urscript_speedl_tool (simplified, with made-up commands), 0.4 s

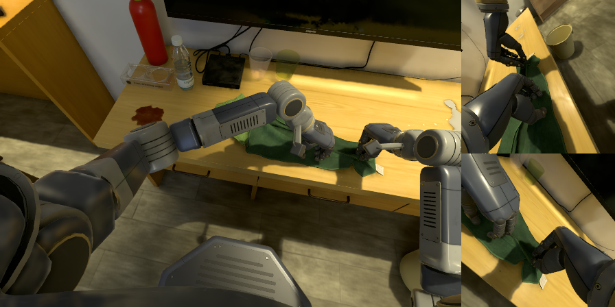R 363 557 327, 0 100 0, -1 0 100, 0, tips 15 33 125, 21 48 125, 4 47 126, -13 47 122, -28 49 109. L 230 584 331, 0 100 0, -100 0 6, 26, tips 15 -27 124, 21 -67 125, 4 -67 125, -13 -68 122, -28 -70 109. Camera 1104, 0 87 50, 100 0 0

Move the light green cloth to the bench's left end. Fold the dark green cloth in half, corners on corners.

right: speedl(in_tool([-0.024, -0.005, -0.018, 0.00, 0.00, 0.00]), a=5)
right: rq_move(255)
right: set_thumb([0.000, -0.002, 0.003])
right: set_index([0.000, 0.000, 0.000])
right: set_middle([0.000, 0.000, 0.000])
right: set_ring([0.000, 0.000, 0.000])
right: set_little([0.000, 0.000, 0.000])
left: speedl(in_tool([0.002, 0.001, 0.015, 0.00, 0.00, 0.00]), a=5)
left: rq_move(185)
left: set_thumb([0.000, 0.000, 0.000])
left: set_index([0.000, 0.000, 0.000])
left: set_middle([0.000, 0.000, 0.000])
left: set_ring([0.000, 0.000, 0.000])
left: set_little([0.000, 0.000, 0.000])
